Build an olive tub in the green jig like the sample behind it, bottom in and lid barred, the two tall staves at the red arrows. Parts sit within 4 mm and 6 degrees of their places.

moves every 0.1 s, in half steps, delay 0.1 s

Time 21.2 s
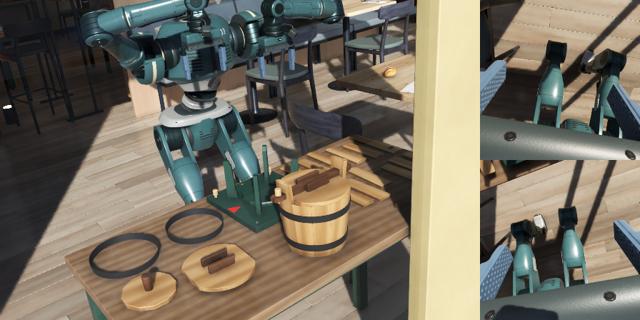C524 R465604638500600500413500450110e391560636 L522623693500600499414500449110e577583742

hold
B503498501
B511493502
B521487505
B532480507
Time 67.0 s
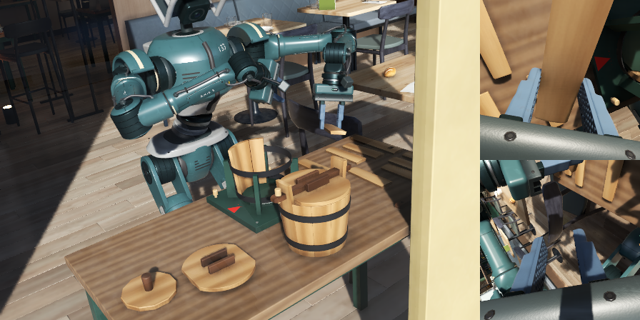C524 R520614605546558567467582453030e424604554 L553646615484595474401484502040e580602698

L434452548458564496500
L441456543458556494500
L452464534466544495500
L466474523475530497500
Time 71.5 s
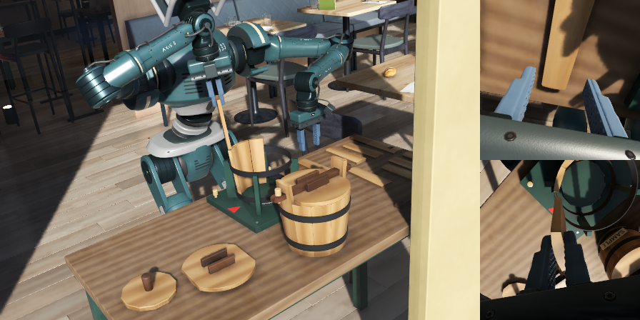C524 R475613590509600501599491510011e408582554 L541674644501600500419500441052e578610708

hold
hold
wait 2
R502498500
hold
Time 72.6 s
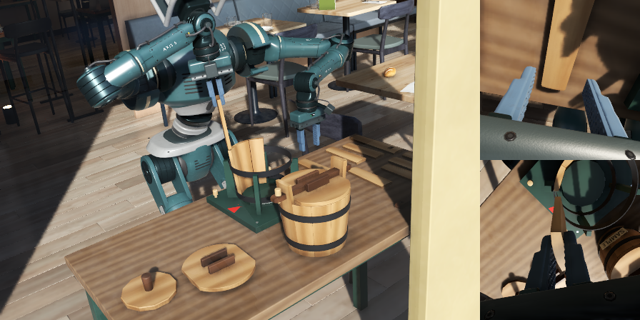C524 R476614590509600501599491511011e408582554 L541674644501600500419500441052e578610708

R508586500 L500534500
R511594502e501542494 L500538498
R511594502e501538496 L500536498
R509590502 L500532500
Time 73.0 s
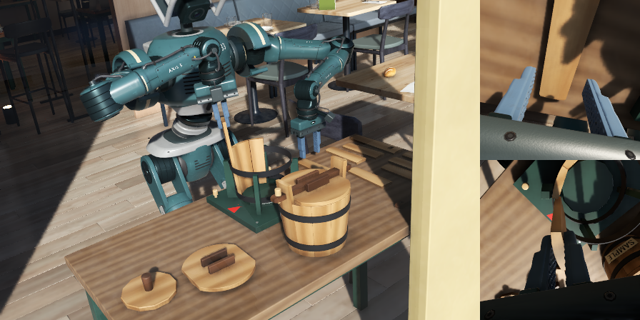C524 R478631590509600501599491511011e409591553 L541681644501600500419501442052e578613707

R507580503500502498500 L500526502
R505568503 L500524500
R502556502500502500500 L500524500
R502538500500502500500 L500522500
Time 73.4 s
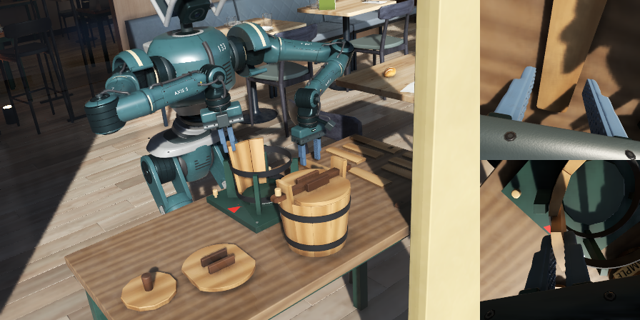C524 R479649590509600501599491510011e409599552 L541687644501600500419501442052e577616707

R502520500500502498513 L500518500500500500460
L500510500500500500460
L500504500500500500460
L500500500500500500460
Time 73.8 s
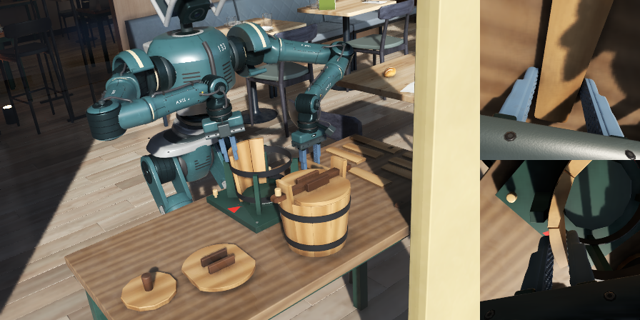C524 R479655590510600501599490509020e409603552 L541691644501600500419501442042e577617706

R500498500 L500498500500500500490
R498486500 L500480500500500500490
R496468501 L500456500500500500490
R496446501502498500500 L500428498
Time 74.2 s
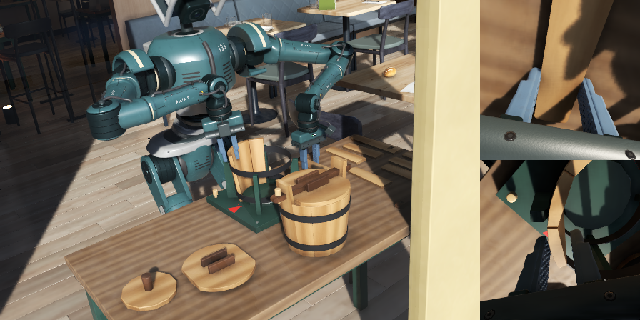C524 R479653590510600501599490509024e409602552 L541690644501600500419501442040e577617706

R503434504505494497506 L500408498498504500500
R527430511514482491500 L499392494495514503500
R551434520523468481500 L496386489489526506500
R570442524529458474500 L494390479482544510500e501456526
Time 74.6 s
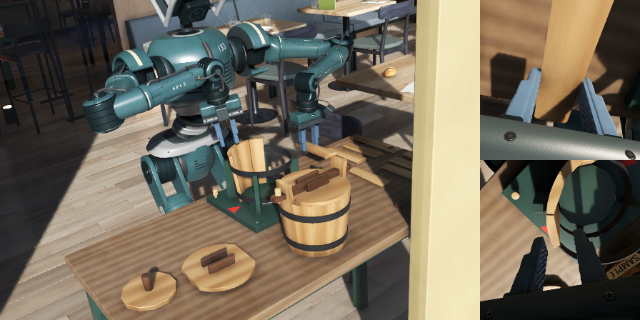C524 R481640591513599506598486515030e409597552 L541671643500600498416499445040e578610709

R577450527532454467500 L492402471474560512500
R579454529531454463500e527526501 L491420465465566509500
R579454529528458459500 L489440466463568508500
R579452529526460456500 L489448466460568502500
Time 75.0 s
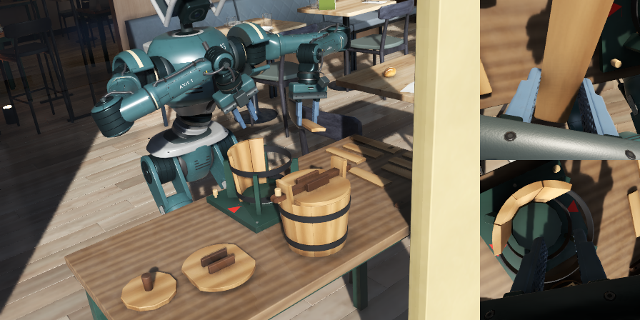C524 R497629597528590534583459539030e414601552 L539650637489598482402486483040e577603715

R577452527523462452500 L491450465457566499500
R570456524521466455500 L491452467456560497500
R561460520518472459500 L492456471458554494500
R546470515514482467500 L493464477466542495500
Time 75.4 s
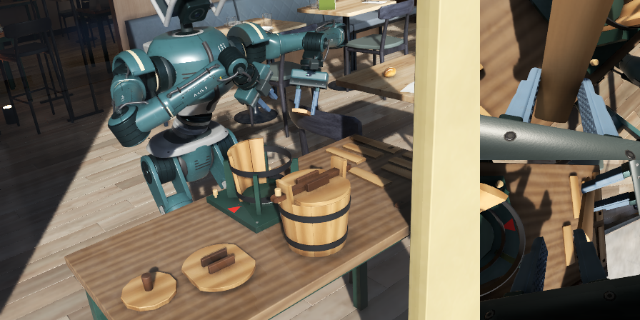C524 R513619602541570559552429548030e423609554 L537639630475589462407489534040e576602721

R531478512509488476500 L497476484476530495500
R518488507503494487500 L498488492487516497500
R506496501501498496500 L500496498
R500500500
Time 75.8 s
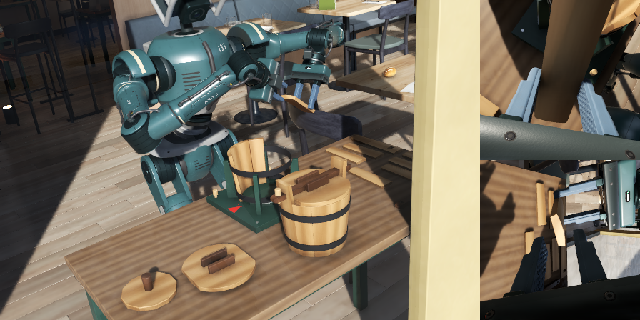C524 R520614605546557568533418547030e428614556 L536633627468582452417501556040e575601723

hold
hold
hold
R511516516500500500492e504500501
R523530532498502500500
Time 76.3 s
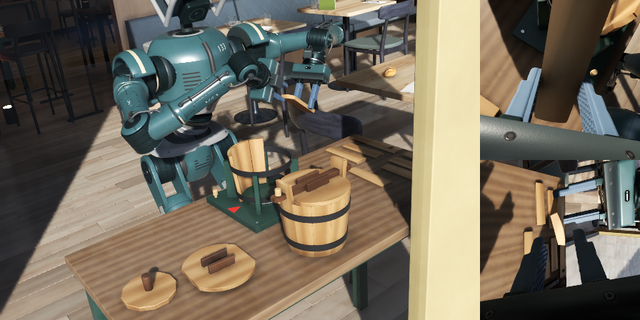C524 R520614605546557568533418547030e428614556 L536633627468582452417501556040e575601723

R527536541
R524532538500500500478
R515520523
hold
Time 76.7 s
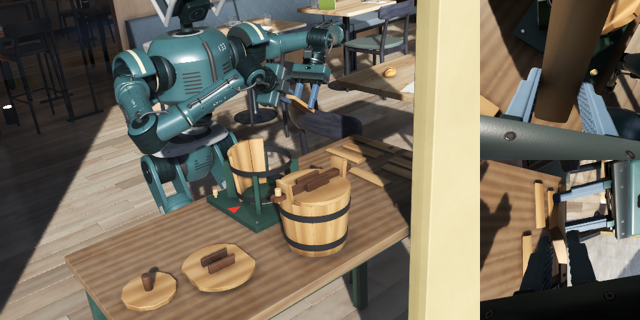C524 R525621613546558567533418547013e432616558 L536633627468582452417501556040e575601723

R503502504
L497498496498500500512
hold
L498498498
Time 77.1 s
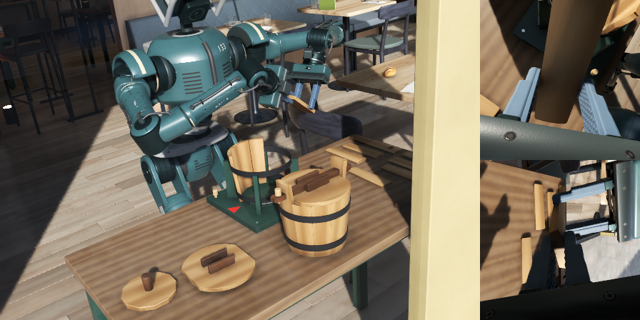C524 R526622613546558568533418547011e433617558 L536633627469582452417501556047e575601723

hold
L500496502
L506482511
R498498498498500500500 L518470519502498502500
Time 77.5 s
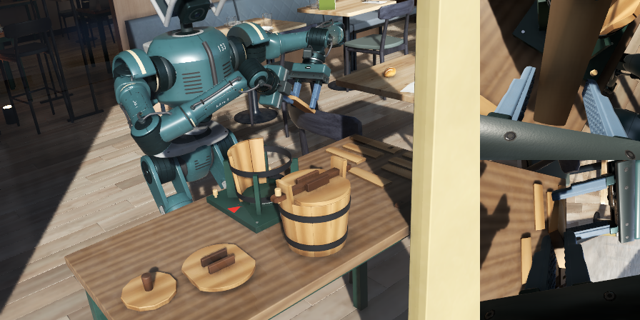C524 R526622614546558567533418547011e433617558 L536632627469582452417501556052e575601723

R491492498491500504500 L540482516515484503500
R487484495482500510500 L560508506529466504500
R478476494469498517500 L576544490540450506500
R473472495460496523500 L581572477546440505500e520508441
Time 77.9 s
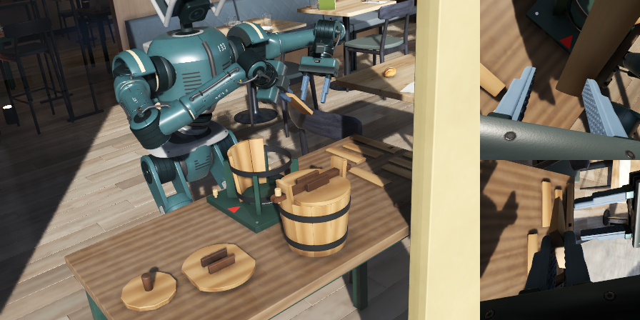C524 R524619613543566562537425555011e434613557 L546631629474587459409492541052e575600724

R467470497451494529500 L584586470547432502500e520512430
R465472499446494534500 L584588470544430497500e517510423
R466478503444492534500 L586588470542428493500
R469484506444492534500 L584586470538430488500
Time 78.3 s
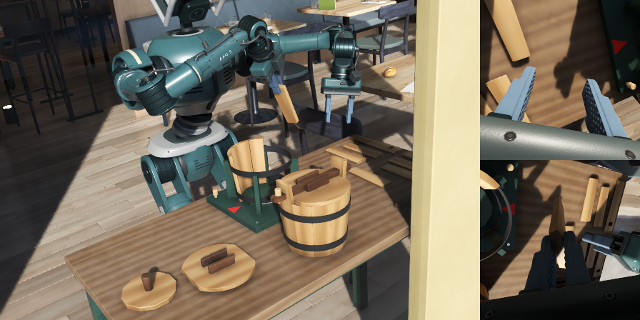C524 R517613612524591533547459578011e441592559 L564649624487597481402485488052e578603710

R473492506449494531500e547420550 L570590475532438487500
R477500507457494527500e537426550 L553592481522452487500
R483504506468494523500e523436544 L532580489512472491500
R487504505477496517500e517456533 L513560495505488495500
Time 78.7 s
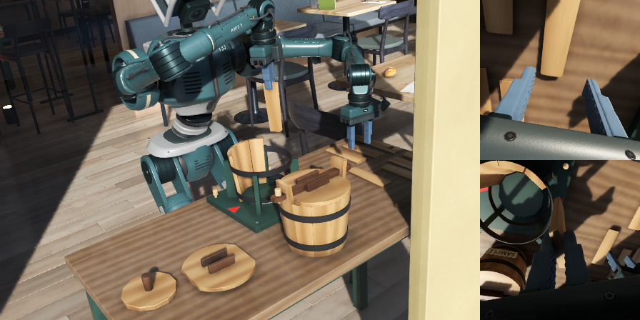C524 R512612614501600499547500588011e451574570 L578667619499600499415499448052e579607695

R492502502488498509500 L504532497
hold
L500502500
hold
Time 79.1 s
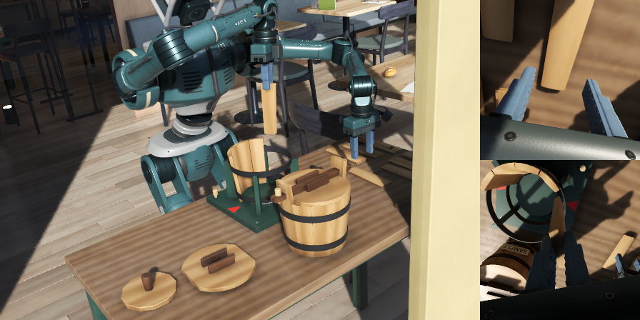C524 R510612614495600491545510589011e453568574 L579673619500600500416500445052e579610692

R500504500 L500502500
R500520498500502500500 L500508500
R497542496 L500518500
R497568495502502500500 L500528500
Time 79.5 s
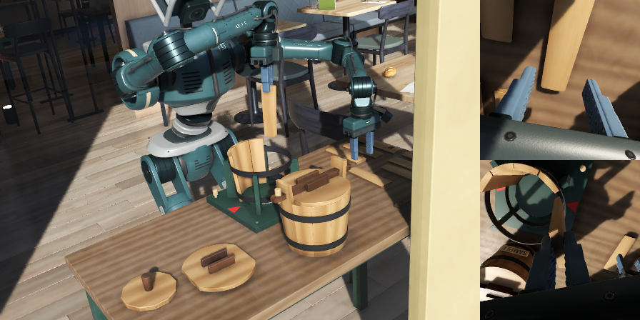C524 R510615614495600491546510588011e453569574 L579675619500600500416500446052e579610693

R496586493 L500534500
R496594491e501544484 L498536500
R496594491e499540486 L498536500
R496588493500498500500e502538489 L500530500
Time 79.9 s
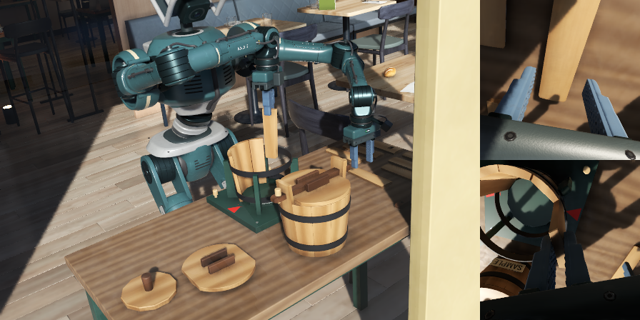C524 R509634612495600492547509588011e453578570 L579682619500600500416500446052e578613692

R495578495 L500526502
R493566497500494500500 L500524500
R494554499500494500500 L500524500
R496536501498494500500 L500522500
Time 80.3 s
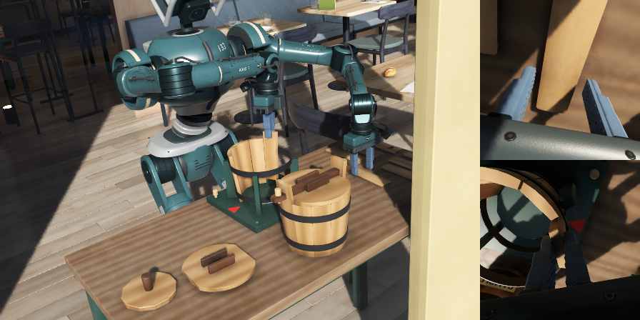C524 R508648611495600492545509589011e453586568 L579687619500600500416501446052e578615691

R498520500498498500513 L500520500498500500460
R500508500 L500512500498500500460
L500504500500500500460
L500500500500500500460
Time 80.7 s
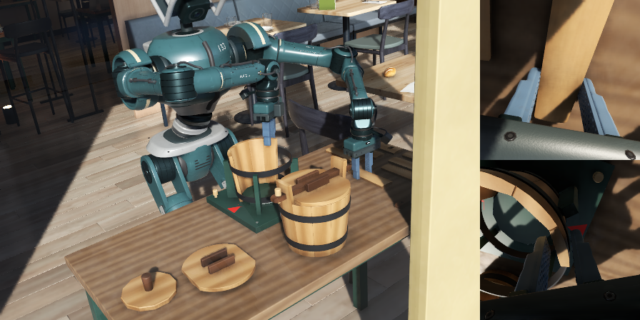C524 R508654611495599491543510590024e454589567 L579691619500600500416500446041e578617691

R500496500 L500496500
R500486502 L500478500
R500472502 L500456500
R503454504502500500500 L500428500
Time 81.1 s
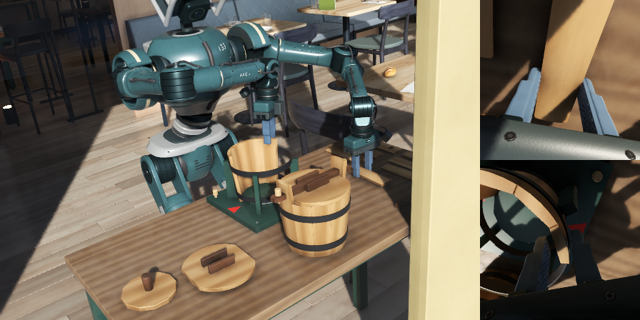C524 R508652611495599491543510590024e454589567 L579688619500600500416500446040e578616691

R505442503504500497506 L496406501500504500500
R510432500516502489500 L486390501496512503500
R516430497530506479500e454492473 L473388506491522506500e506458527
R521438492541508473500 L453394510481536508500e503462544
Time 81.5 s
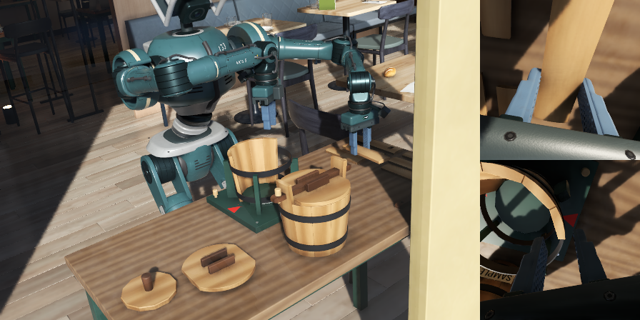C524 R510639612501600499544500590030e451585566 L577668619499600497413498451040e579610694

R522448489547508470500 L433404514476552511500e500472551
R524454487551508469500 L421424514469562510500e497480556
R523454485551508471500 L413440516463568510500
R523452485551508471500 L409446517458568507500
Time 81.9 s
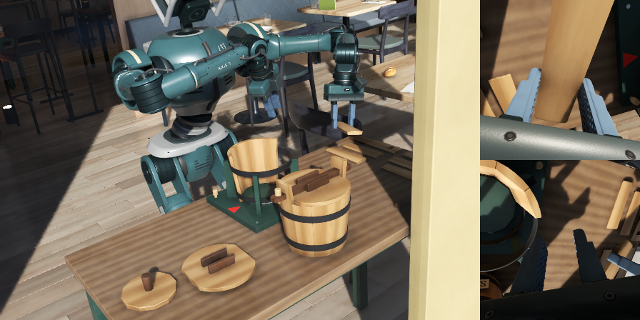C524 R514628609523592533545460580030e438590558 L562649622488597480402486489040e579603705

R522452487551508471500 L409448517457566501500
R520456486546506476500 L415450515457562499500
R516462487539504480500 L424454516458556496500
R512470491529504484500e481532498 L441464512467542497500
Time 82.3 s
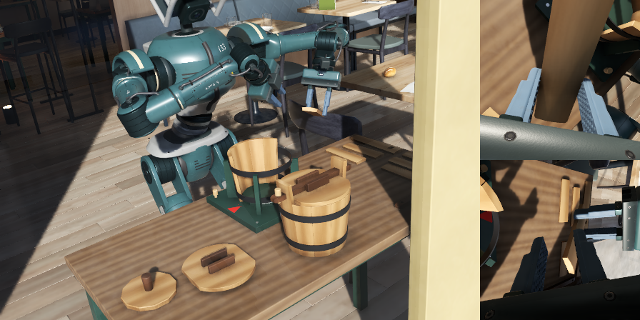C524 R519618606541569560538427558030e428603555 L544638625474588460409492540040e577602717

R509480494522502489500e485522499 L457474507475528497500
R505490497 L478486502487514499500
R504498497504500497500
hold
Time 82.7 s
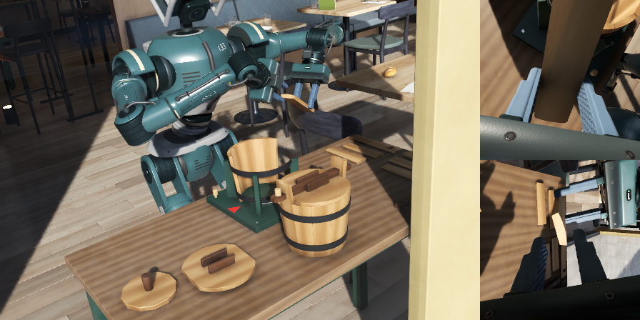C524 R520614605546557568533418547030e426608554 L536633627469582452417501556040e575601723

R500500500 L500502500500500500500
hold
hold
R510514518500500500492
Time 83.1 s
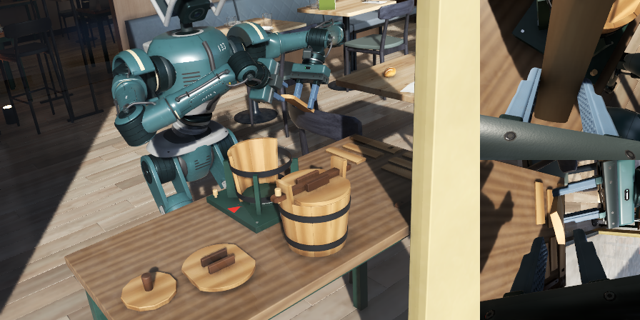C524 R520614605546557568533418547030e426609554 L536633627469582452417501556040e575601723

R521528534
R527536541
R526532537500500500478
R515518521 L500498500
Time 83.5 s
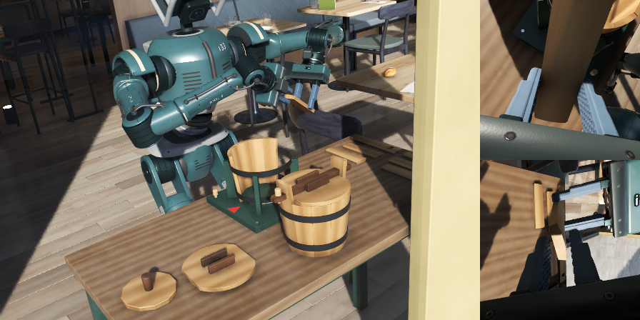C524 R525620612546557568533418547017e429611556 L536633627469582452417501556040e575601723

R506506507
hold
L497498496498500500512
hold
